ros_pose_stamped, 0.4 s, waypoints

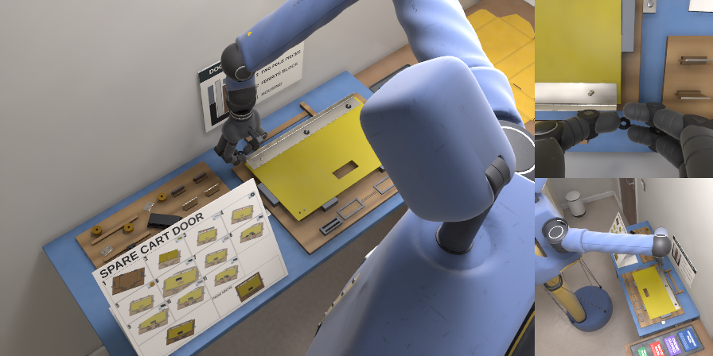R 707 -371 63, 3 0 -100, 29 96 0, 5, tips 0 -16 159, 15 8 159, -15 15 161. Base. Camera 17 407 1402, 36 -46 -81, -79 -62 1
pose: {position: {x: 0.7074, y: -0.3711, z: 0.0626}, orientation: {x: 0.148, y: 0.989, z: 0.000, w: 0.013}}
gripper: {position: 0.0054}
thumb: {thumb_x: 0.0000, thumb_y: -0.0161, thumb_z: 0.1586}
index: {index_x: 0.0152, index_y: 0.0081, index_z: 0.1587}
middle: {middle_x: -0.0152, middle_y: 0.0155, middle_z: 0.1606}
base: {forward: 0.0000, left: 0.0000, turn_left: 0.000}

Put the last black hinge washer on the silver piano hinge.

pose: {position: {x: 0.6878, y: -0.4119, z: 0.0541}, orientation: {x: 0.126, y: 0.992, z: 0.001, w: 0.009}}
gripper: {position: 0.0000}
thumb: {thumb_x: 0.0000, thumb_y: -0.0141, thumb_z: 0.1577}
index: {index_x: 0.0152, index_y: 0.0086, index_z: 0.1583}
middle: {middle_x: -0.0152, middle_y: 0.0115, middle_z: 0.1592}
base: {forward: 0.0000, left: 0.0001, turn_left: 0.000}
